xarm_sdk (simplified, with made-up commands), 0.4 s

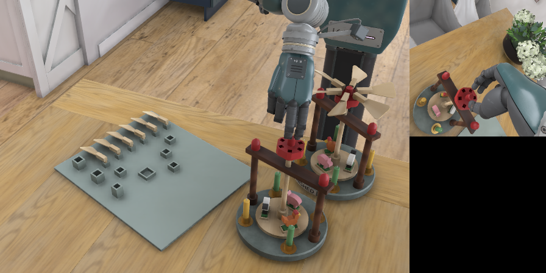R 538 -15 278, -1 -3 -100, 98 19 -1, 22, tips 15 28 125, 24 65 125, 6 65 125, -10 41 66, -21 39 58. Base. Camera 1322 144 869, -72 -32 -62, -40 92 0
arm.set_servo_cartesian([538.1, -14.6, 277.7, -179.2, 1.8, 101.1])
arm.set_gripper_position(193)
arm.move_thumb(15.0, 28.2, 124.6)
arm.move_index(23.7, 65.1, 125.1)
arm.move_middle(6.0, 64.9, 125.4)
arm.move_ring(-9.6, 40.5, 66.0)
arm.move_little(-21.5, 38.9, 58.4)
base.move(0.0, 0.0, 0.0)

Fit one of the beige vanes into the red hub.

arm.set_servo_cartesian([538.4, -15.0, 277.5, -179.3, 1.8, 101.2])
arm.set_gripper_position(226)
arm.move_thumb(15.0, 23.2, 125.6)
arm.move_index(23.2, 72.1, 127.1)
arm.move_middle(6.0, 60.9, 122.4)
arm.move_ring(-9.6, 40.5, 66.4)
arm.move_little(-21.4, 38.9, 59.8)
base.move(-0.1, -0.1, 0.0)
